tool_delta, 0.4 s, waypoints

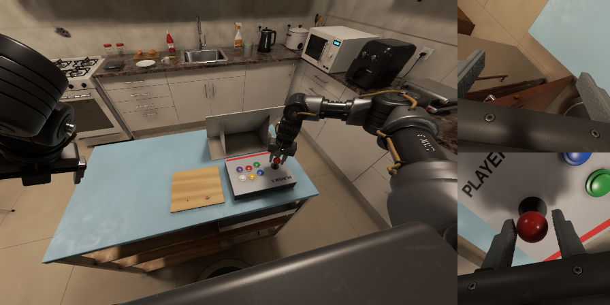R 229 574 453, 0 100 1, -96 0 28, 43. L -417 296 169, -62 78 -9, 62 55 56, 110. Base. Camera 677, 0 75 66, 100 0 0

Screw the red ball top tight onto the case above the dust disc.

R500501500500500454500 L500500500 B500500500
